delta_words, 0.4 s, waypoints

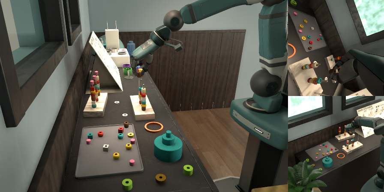R -18 274 890, -14 94 31, -91 0 -40, 3, tips 16 34 124, 16 61 125, 7 45 63. Base. Camera 454, 0 39 92, 100 0 0

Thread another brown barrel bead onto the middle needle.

R right 5 down 8 away 28 cw 3 close 3t501511497i502491497m500500500 B500500500
